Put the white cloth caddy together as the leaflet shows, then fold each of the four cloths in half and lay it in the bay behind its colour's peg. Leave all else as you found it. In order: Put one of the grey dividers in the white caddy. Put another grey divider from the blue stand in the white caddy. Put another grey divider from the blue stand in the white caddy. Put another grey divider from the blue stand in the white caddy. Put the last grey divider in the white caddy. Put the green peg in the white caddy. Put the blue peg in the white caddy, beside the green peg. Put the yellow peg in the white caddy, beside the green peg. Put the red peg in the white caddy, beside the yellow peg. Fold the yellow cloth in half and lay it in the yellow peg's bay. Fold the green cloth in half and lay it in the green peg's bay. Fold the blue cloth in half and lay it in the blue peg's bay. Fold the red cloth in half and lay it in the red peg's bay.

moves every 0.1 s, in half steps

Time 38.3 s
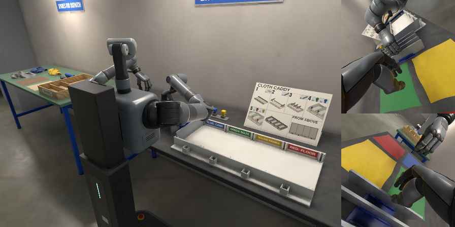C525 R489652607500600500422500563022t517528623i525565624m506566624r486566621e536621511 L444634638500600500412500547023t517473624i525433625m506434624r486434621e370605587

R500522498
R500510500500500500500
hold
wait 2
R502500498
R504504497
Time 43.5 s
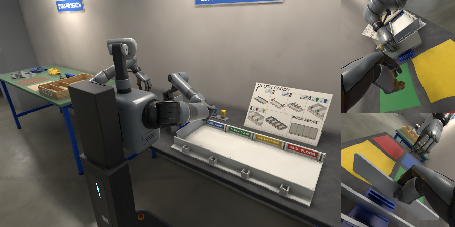C525 R492646606499600500423500564000t516538623i524554624m506554624r487553620e538620510 L444634638500600500412500547023t517473624i525433625m506434624r486434621e370605587

R507434493500502500500
R514442488500508500500
R529462474500516500500
R543482460500522500500
R550494453500524500500
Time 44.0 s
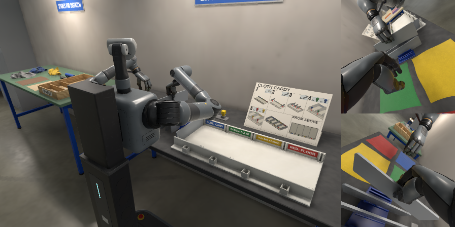C525 R499636599500600501433499574000t516538623i524554624m506554624r487553620e544617505 L444634638500600500412500547023t517473624i525433625m506434624r486434621e370605587

R552498452500526500500
R552500452500528500500
R550500453498528500500 L498500500
R550500451498528500500
R550498451500526500500
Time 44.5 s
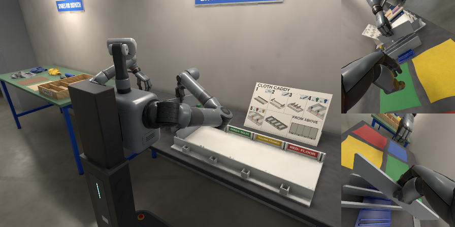C525 R513636586500600501455499589000t517538623i524554624m506554624r487553620e554621489 L444634638500600500412500547023t517473624i525433625m506434624r486434621e370605587

R552498452500526500500
R552498452498528500500t505532484m500490495r500497499
R550500453498528498500e522496438
R552500452500528498500
R552500452498526500500
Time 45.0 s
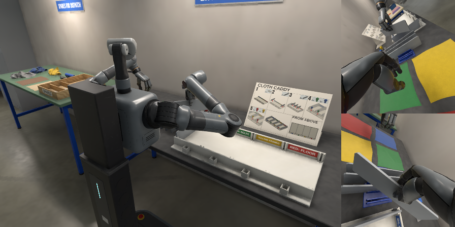C525 R527636572500600501480499598000t517538623i524554624m506554625r487553621e560622471 L444634638500600500412500547023t517473624i525433625m506434624r486434621e370605587

R552500452498526500500r500495498
R550500453498528500500
R550500453500528500500
R552498452500528500500
R550498453498526500500
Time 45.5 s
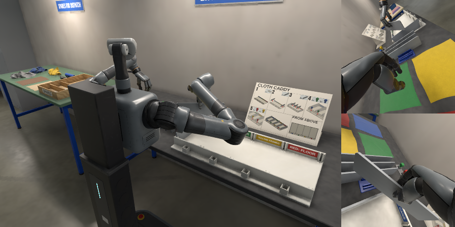C525 R542636559500600501506499600000t517538623i524554624m506554625r487552620e562621454 L444634638500600500412500547023t517473624i525433625m506434624r486434621e370605587

R552500452498526498500
R552500452500528498500
R550500453500528500500
R550500453498528500500
R552500452498528500500
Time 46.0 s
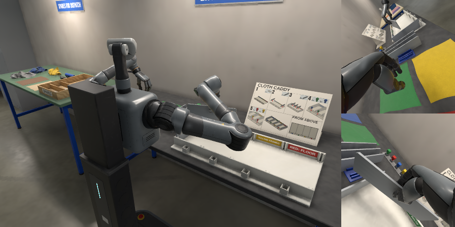C525 R556636546500600500532500595000t517538623i524554624m506554625r487552620e561617438 L444634638500600500412500547023t517473624i525433625m506434624r486434621e370605587

R552500452500528500500
R552500452500528500500e487476449
R546498455498524498500e488476457
R528498472498514498500e493486477
Re499492492
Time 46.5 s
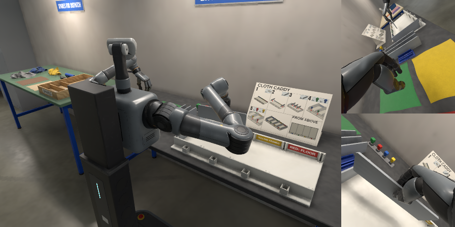C525 R567636535501600500550500586000t517538623i524554624m506554625r487552620e558612426 L444634638500600500412500547023t517473624i525433625m506434624r486434621e370605587

hold
hold
hold
hold
hold
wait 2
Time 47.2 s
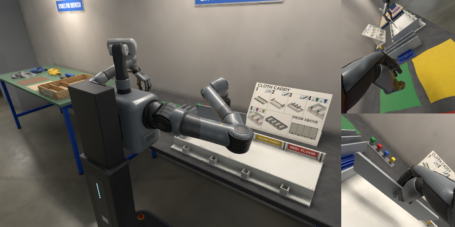C525 R567636535501600500550500587000t517538623i524554624m506554625r487552620e558612426 L444634638500600500412500547023t517473624i525433625m506434624r486434621e370605587

R522500481500514502500 L507498493e498494498
R543500460500526502500 L516498486e500496500
R552500450500528500500 L524500481500502500500e502498502
R552500450500528500500 L529500476e505500503
R554498452500528500500 L533500475500502500500e507506503
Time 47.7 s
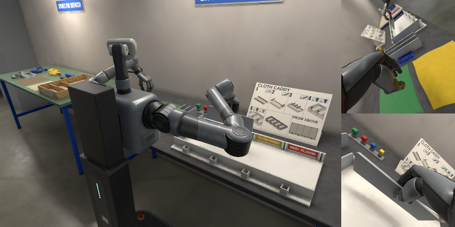C525 R577636526500600500567500575000t517538623i524554624m506554625r487552620e554610418 L449634634500600500412500548023t517473624i525433625m506434624r486434621e370605587

R552498454500528500500 L538500472500504500500
R550500453500528500500 L544500468500504500500
R552500450500528500500 L549502463
R552500450498528498500 L549502463500504500500
R552498452498528498500t505532485i498481491 L551500462
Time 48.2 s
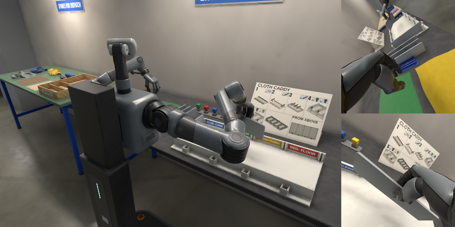C525 R591636512500600501584500554000t517538623i524554624m506554625r487552620e550612412 L461634625500600500414500551023t517473624i525433625m506434624r486434621e374608589

R552498454500528500500 L549500463500504500500
R550500453500528500500 L549502461500504500500
R551500448498528498500 L551500462502504500500
R551500446498526500500 L549500463502504498500
R551502446500526500500 L549502461500504498500e525502509
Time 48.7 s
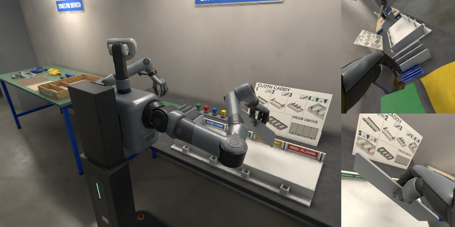C525 R606636498499600501595500531000t517538623i524555624m506554625r487552620e547615409 L475635615500600501416499554023t517473624i525433625m506434624r486434621e382611592

R551502444500528498500 L549502463498504500500
R551502444498528498500 L551500462500504500500
R551502444498528500500 L551500462
R551502444500528500500e500494498 L549500463500504498500
R551502444500528498500e499490496 L549502463500504500500
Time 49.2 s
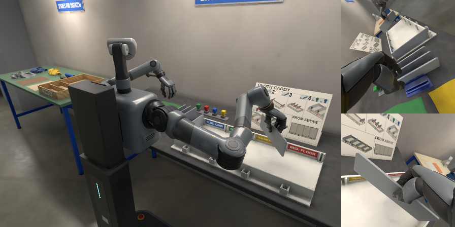C525 R620637483499600501600500504000t517538623i524555624m506554625r487552620e546615408 L490635604500600500418500557023t517473624i525433625m506434624r486434621e391612594

R553500444500528498500 L549500463500504500500
R553500444500528500500 L549500463500504498500
R551502444498528500500 L549502463500504498500
R551502444498526498500 L549502463500504500500
R551500444500526498500 L549502463500504500500
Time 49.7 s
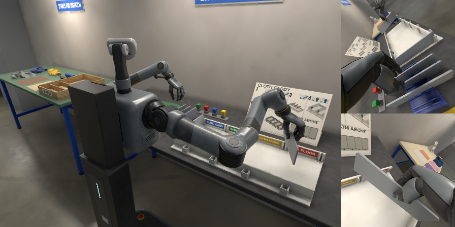C525 R634637467500600500597500478000t517538623i524555624m506554625r487552620e547613409 L503636594499600500420499560023t517473624i525433625m506434624r486434621e403614596

R551502446500528500500 L547504463
R551502446500528500500e514480514 L542510468500502500500
R549502447498528498500 L537516473500504500500
R547502447498526498500 L525528478
R544502451500524498500 L518538485
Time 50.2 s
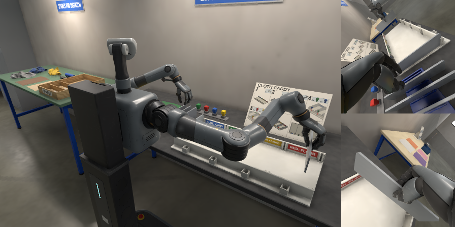C525 R648638452500600500588500453000t517538623i524555624m506554625r487552620e551609413 L514640586499600500422499563023t517473624i525433625m506434624r486434621e413616595

R535508463500518498500 L509542493
R527518474500514500500 L504546497
R514526486500508500500 L502542500
R507530493500504498500 L500536500
R502530498t504531485i498480490 L498530498
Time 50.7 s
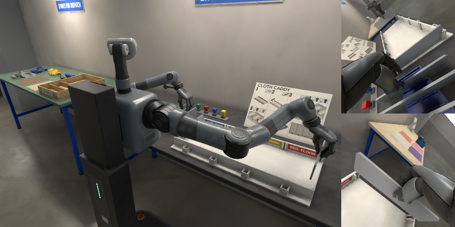C525 R655644445500600500582500443000t517538623i524555624m506554625r487552620e553611417 L516651585499600500422499563023t517473624i525433625m506434624r486434621e413621593

R500524500 L498522498
R498514500 L498512500
hold
hold
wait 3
L500500502
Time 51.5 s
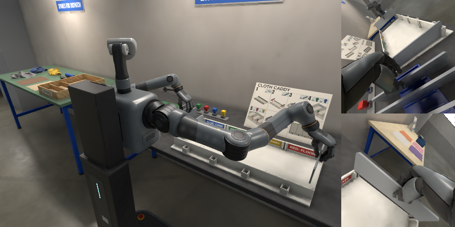C525 R655648445501600500582500443000t517538623i524555624m506554625r487552620e553613417 L516654585499600500422499563023t517473624i525433625m506434624r486434621e413622593

hold
hold
hold
E494500
E474500
E444501
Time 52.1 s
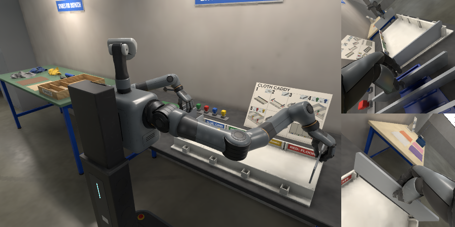C525 R655648445501600500582500443000t517538623i524555624m506554625r487552620e553613417 L516654585499600500422499563023t517473624i525433625m506434624r486434621e413622593

E411502
E383503
E363504
E353504
E354504
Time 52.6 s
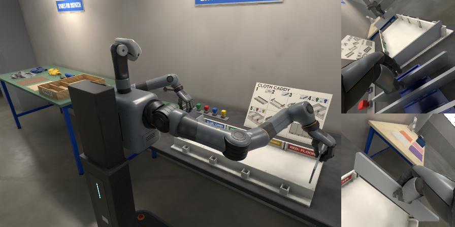C525 R655648445501600500582500443000t517538623i524555624m506554625r487552620e553613417 L516654585499600500422499563023t517473624i525433625m506434624r486434621e413622593

E366504
E387504
E418503
hold
hold
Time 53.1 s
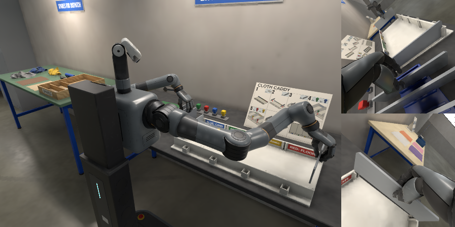C525 R655648445501600500582500443000t517538623i524555624m506554625r487552620e553613417 L516654585499600500422499563023t517473624i525433625m506434624r486434621e413622593

hold
hold
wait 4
R498498498
R499500496500498498500
R499502494499498496500
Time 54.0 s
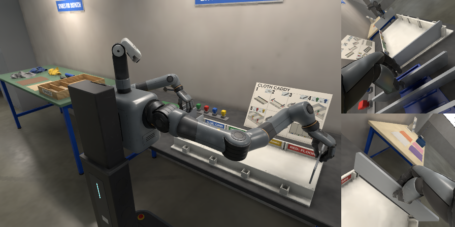C525 R655648444501600500582499443000t517538623i524555624m506554625r487552620e552613416 L516654585499600500422499563023t517473624i525433625m506434624r486434621e413622593

R499502494
R497502493500500498500
R499502496500498498500
R498504498e497494493
R500506500500500498500
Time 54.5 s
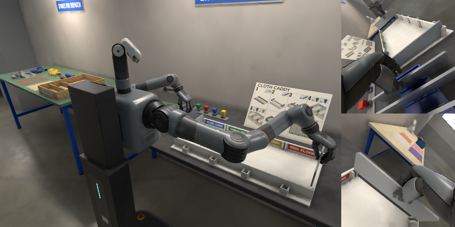C525 R655649443503600500583497444000t517538623i524555624m506554625r487552620e551613414 L516654585499600500422499563023t517473624i525433625m506434624r486434621e413622593

R500506502
R498508502
R498508500
R498508498
R500508500t503530485i498479489
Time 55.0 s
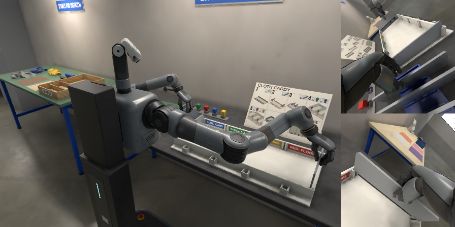C525 R655652443504600500583497444000t517538623i524555624m506554625r487552620e551613414 L516654585499600500422499563023t517473624i525433625m506434624r486434621e413622593

R500508500
R500508500
R498508500
hold
hold
